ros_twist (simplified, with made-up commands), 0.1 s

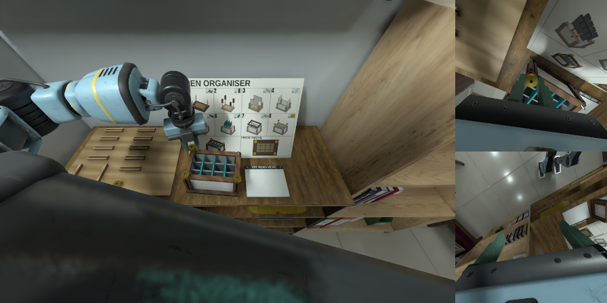R 290 -321 359, 0 0 -100, 0 100 0, 110. L 428 221 125, 0 0 -100, 50 -87 0, 24. Base. Head 15 53. Camera 141 19 542, 58 15 -80, 26 -97 0

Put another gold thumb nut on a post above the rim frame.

right_twist: {linear: {x: 0.000, y: 0.000, z: 0.000}, angular: {x: 0.00, y: 0.00, z: 0.00}}
right_gripper: {position: 0.110}
left_twist: {linear: {x: 0.000, y: 0.000, z: -0.020}, angular: {x: 0.00, y: 0.00, z: 0.00}}
left_gripper: {position: 0.001}
cmd_vel: {linear: {x: 0.000, y: 0.000}, angular: {z: 0.00}}
head: {pan: 0.00, tilt: 0.00}
